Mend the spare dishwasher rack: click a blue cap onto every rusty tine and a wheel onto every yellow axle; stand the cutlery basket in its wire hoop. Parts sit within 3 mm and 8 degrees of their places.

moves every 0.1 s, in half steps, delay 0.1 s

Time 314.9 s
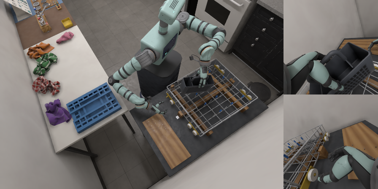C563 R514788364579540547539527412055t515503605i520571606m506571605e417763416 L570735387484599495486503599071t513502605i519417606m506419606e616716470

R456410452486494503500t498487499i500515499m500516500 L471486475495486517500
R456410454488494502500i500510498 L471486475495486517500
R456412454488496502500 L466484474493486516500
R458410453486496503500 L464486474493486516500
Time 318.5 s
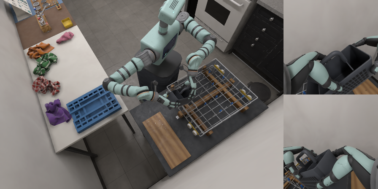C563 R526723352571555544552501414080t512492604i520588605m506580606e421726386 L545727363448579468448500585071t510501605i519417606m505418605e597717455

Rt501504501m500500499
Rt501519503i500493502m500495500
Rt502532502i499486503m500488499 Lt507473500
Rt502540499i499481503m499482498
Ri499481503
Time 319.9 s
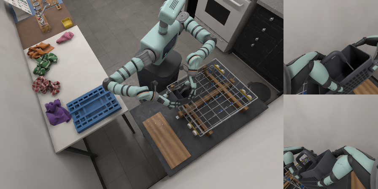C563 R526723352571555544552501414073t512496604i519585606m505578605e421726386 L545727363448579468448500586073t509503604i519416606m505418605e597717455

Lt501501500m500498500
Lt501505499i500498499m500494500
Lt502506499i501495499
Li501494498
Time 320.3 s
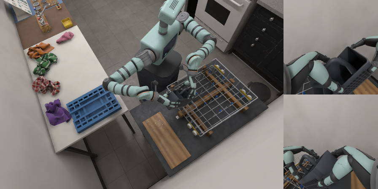C563 R526723352571555544552501414073t511496604i520585606m504578605e422726386 L544727363448579468448500585076t510505604i519418606m505415606e597717455

hold
Lt501501500i500497499
hold
hold
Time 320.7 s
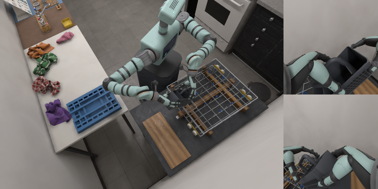C563 R526723352571555543552501414073t511496604i520585606m504578605e422725386 L545727363448579468448500585081t512510603i520412604m505411605e597717455

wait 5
L501494504
L510480510
Ri498485503m502484499 L522462518
L534446526
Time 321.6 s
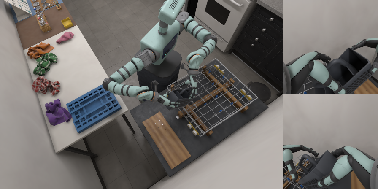C563 R526723352571555543552501414072t511496604i520584606m504578605e422726386 L546724364448579468448500585081t512510603i520411604m505411605e598716456

L540436529
L538440527
L529450523
L515470513
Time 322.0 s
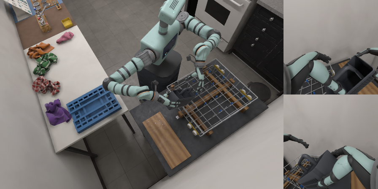C563 R527723352571555543552501414072t511497604i520584606m505578606e422725386 L554712369448579468448500585081t512510603i520411604m505411605e603710460

L505486507
hold
Rt505536499m500483498
hold
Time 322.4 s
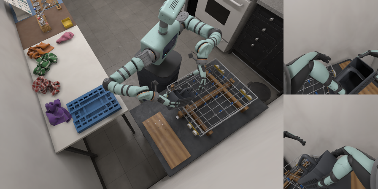C563 R526723352571555543552501414072t511497604i520584606m505579606e421726386 L556710370448579468448500585081t512510603i520411604m505411605e604708461

L511484512503500495500
L525468522506498491500
L545468540508498488500
L561478559508498488500
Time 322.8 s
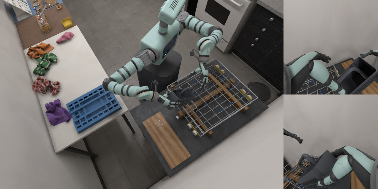C563 R526723352571555543552501414072t512497604i520584606m505578606e421726386 L560706373451582470447500585081t512510603i520411604m505411605e604705462

R498492502 L573492569508498488500
R496488501 L576504573508498488500e551504549
R494484499 L574510575510498488500e549508553
R489482498 L572510575510498488500
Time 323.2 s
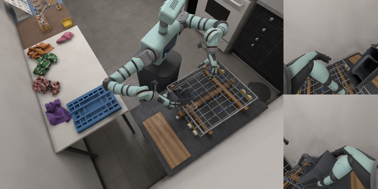C563 R526722352571555543552501414072t512497604i520584606m505578606e421725386 L575706387459588474446500584081t512510603i520411604m505411605e615703472

R489480498 L572512573510498488500
R489480498 L572510573510498488500
R489480498 L572512575510498488500
R491482498 L574512575509498486500e534514567
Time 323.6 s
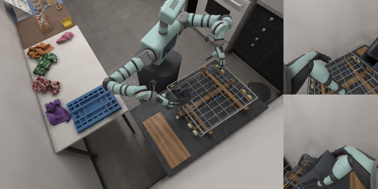C563 R523718350571555543552501414072t512497604i520584606m505578606e422725386 L594710405469593480444499583081t512510603i520411604m505411605e627704491

R492482500e500494500 L574512573510498488500
R492482500 L574512573510498488500
R491482498 L574510575510498488500
R492486500 L572512575510498488500
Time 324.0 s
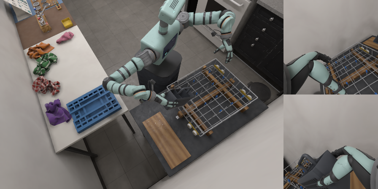C563 R522716349571555543552501414072t512497604i520584606m505578606e421724386 L608712419477596485443500582081t512510603i520411604m505411605e631706502

R494488501 L572510573508498488500e513518565
L572512573508498488500
L574512573510498488500
L573510571510498488500
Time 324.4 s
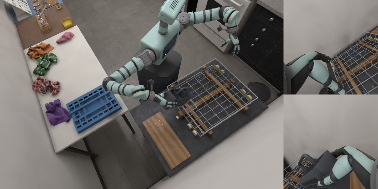C563 R521714349571555543552501414072t512497604i520584606m505578606e422724385 L624716434486599490442500581081t512510603i520411604m505411605e634710518

Rt502536499i498487502m501483498 L571512571510498488500
L569512570509498486500
L556508558507498486500e496512540
L539506543508498488500e497510525
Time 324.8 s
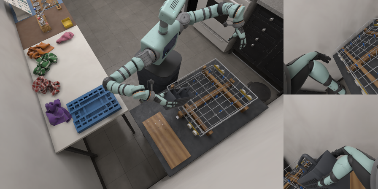C563 R521714349571555543552501414073t511496604i519585606m505578606e422724385 L640719449496600497441500580081t512510603i520411604m505411605e634712532

L521504524507498493500
L506500509
hold
hold
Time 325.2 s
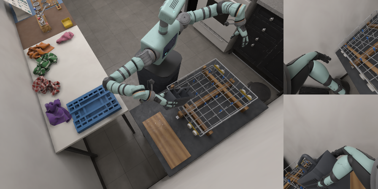C563 R521714349571555543552501414073t511496604i519585606m505578606e422724385 L644720454500600500440500580081t512510603i520411604m505411605e633713536

hold
R499496504
hold
R499496504
R499496504 L498496500
hold
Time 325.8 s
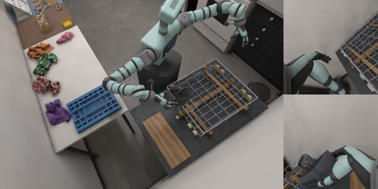C563 R521714349571555543552501414073t511496604i519585606m505578606e422724385 L644720453500600500440500580081t512510603i520411604m505411605e633713536

hold
hold
B501502496
Rt504536499 B503508485
B506517469
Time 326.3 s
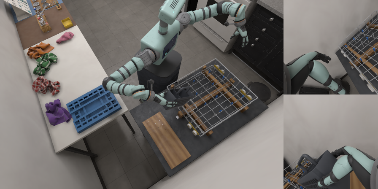C563 R521715349571555543551501414073t511496604i519585606m505578606e421724386 L644719453500600500440500580081t512510603i520411604m505411605e634713536

B509526453
R508494511500500500500 B512533442
B514536436
B515537435
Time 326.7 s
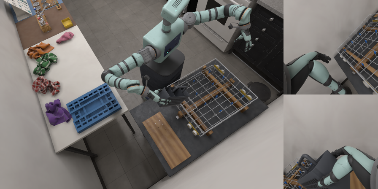C563 R511714357577555532538501407073t511496604i519585606m505578606e419724411 L649719440500600500453500588081t512510603i520411604m505411605e655713521

L498498498 B513534439
B511528448
B508520462
R490498500 B504511480
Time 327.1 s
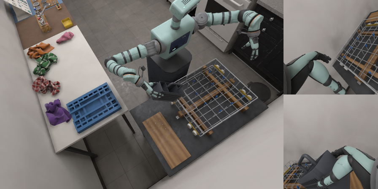C563 R504714365581555519522501403073t511496604i519584606m505578606e420724430 L654720425499600500468500595081t512510603i520411604m505411605e668713507

B501506494
B499510500
B498519500
B498530499
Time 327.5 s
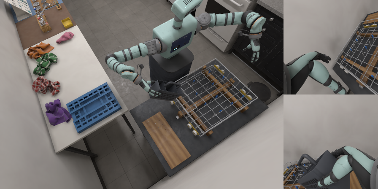C563 R502715367582555516519501402072t511496604i519584606m505578606e424724438 L653719422501600500471500596081t512510603i520411604m505411605e675713505

B498540498
B497549497
B496555497
B495560497
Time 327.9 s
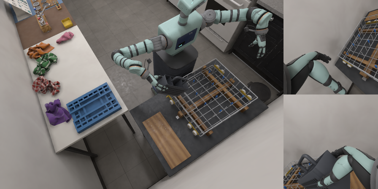C563 R516715377582555516518501402072t511496604i519584606m505578606e435724446 L668720431500600500472500596081t512510603i520411604m505411605e687713513

B495564497
B495566496
B496566496
B496565497
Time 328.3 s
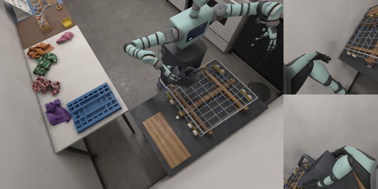C563 R539715396582555515517501401072t511496604i519584606m505578606e463724468 L691719448500600500473500596081t512510603i520411604m505411605e715713531

B496562497
B496557497
B496551497
B497543498
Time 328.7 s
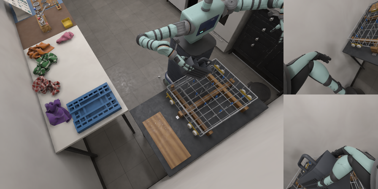C563 R559714410582555514516501401072t511496604i519584606m505578606e479724481 L712720461500600500474500596081t512510603i520411604m505411605e732713541

B497534498
B498524499
B499514499
B499505498
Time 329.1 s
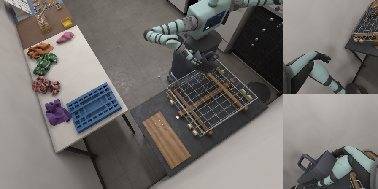C563 R571714420582555513516501401072t511496604i519584606m505578606e492724490 L724720470500600500474500597081t512510603i520411604m505411605e745713549

B494504491
B486508479
B478513465
B471518454
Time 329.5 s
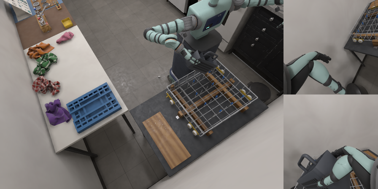C563 R565716424583555510511501401072t511496604i519584606m505578606e489725505 L720720467500600501479499598081t512510603i520411604m505411605e746713549

B465523444
B460527436
B457530430
B455532426
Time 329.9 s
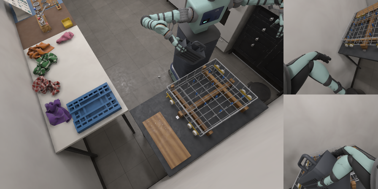C563 R549714452583555497496501400072t511496604i519584606m505578606e486724537 L709719471500600500494500600081t512510603i520411604m505411605e746713546

B454532425
B454531425
B455530428
Rt505537499i498488502m500483498 B458528433
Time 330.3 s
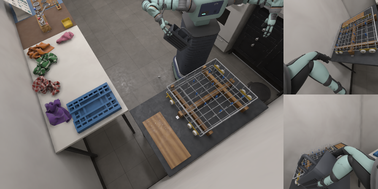C563 R532715493581555478474501404072t511496604i519584606m505578606e490724590 L692719475500600500516500599081t512510603i520411604m505411605e745713540

B463525441
B469521450
B476516461
B483511473
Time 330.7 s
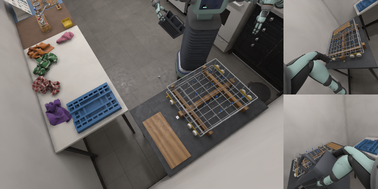C563 R526714529575555464456500410073t513496604i519585606m505578606e502724631 L680719483500600500534500594081t512510603i520411604m505411605e744713535

Rt502537499 B491506485
hold
hold
hold
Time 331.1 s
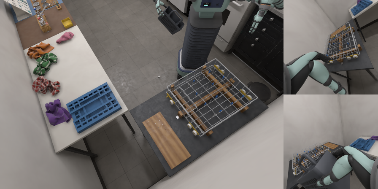C563 R526714539573555460451500413073t513496604i519585606m505578606e507724643 L677719484500600500539500592081t512510603i520411604m505411605e743713534

hold
hold
Rt502536499i500488503
hold
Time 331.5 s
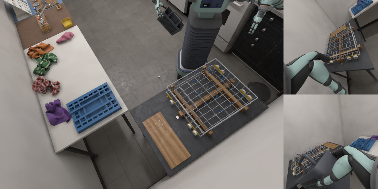C563 R525715538573555460452501413073t512496604i519585606m505578606e507724643 L677719484500600500539500592081t512510603i520411604m505411605e743713534

hold
hold
hold
R496518501
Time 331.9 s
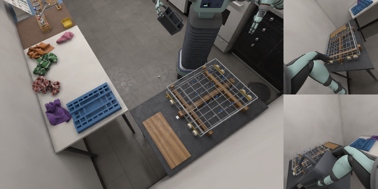C563 R525715538573555460452501413072t512498605i520584606m505579606e507724643 L677720483500600500539500592081t512510603i520411604m505411605e743713534

R488544500
R479572498
R471590496
R468598494
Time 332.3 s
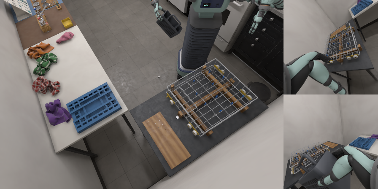C563 R522724538573555460452501412072t512498605i520584606m505579606e508729644 L677719484500600500539500592081t512510603i520411604m505411605e743713534

R468600492
R470600494
R471600496
R471600496
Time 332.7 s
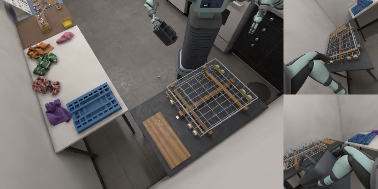C563 R515747536574555460452501412072t512498605i520584606m505579606e509739644 L677720483500600500539500592081t512510603i520411604m505411605e743713534

R473600497
R476600503
R479598508500502502500
R486584511507500513500
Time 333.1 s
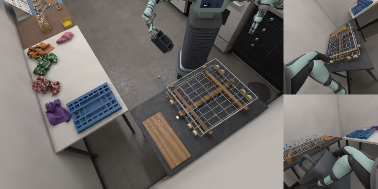C563 R509770535574555460452501412072t512498605i520584606m505579606e512753642 L677719484500600500539500592081t512510603i520411604m505411605e743713534

R493570514515500524500e498494502
R497562515518502529500
R499556516518502531500
R500554518519500533500
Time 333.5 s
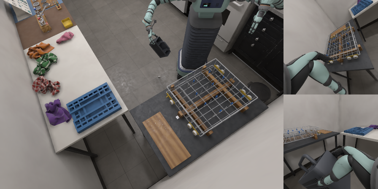C563 R506789537565568465451501413072t512498605i520584606m505579606e513755642 L677719484500600500539500592081t512510603i520411604m505411605e743713534

R502556520519500533500
R504556522519500533500
R506554521519500533500
R507556523519500533500e504512497
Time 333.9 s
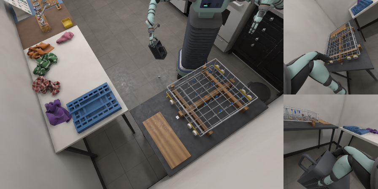C563 R505803541545586476451501413072t512498605i520584606m505579606e512750643 L677720484500600500539500592081t512510603i520411604m505411605e743713534

R507556525519500533500
R507554525519500533500
R507554527519500535500t501534498i498488502m500481498
R508554529519500535500
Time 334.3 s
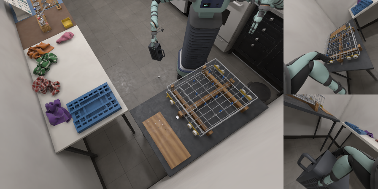C563 R506816547523597489450502413072t512498605i520585606m505579606e514755644 L677720484500600500539500592081t512510603i520411604m505411605e743713534

R509552533519500533500
R509550535519500533500
R511550536519502533500
R513552542515508526500
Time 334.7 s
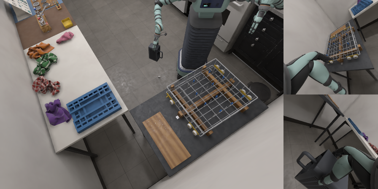C563 R507829554497600503450501413071t512499605i518584606m506580606e520766645 L677720484500600500539500592081t512510603i520411604m505411605e743713534

R512554549510516518500
R511554557504524507500
R512554563496532499500
R514554569493536497500
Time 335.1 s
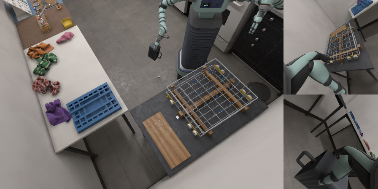C563 R509842565485598512440500420071t512499605i518584606m506580606e532776649 L677720484500600500539500592081t512510603i520411604m505411605e743713534

R516550572493536495500e568522535
R517544574493536495500t499533498i501488502m500479497e566514534
R517542574493538495500e569512531
R517542576493538495500e569510527
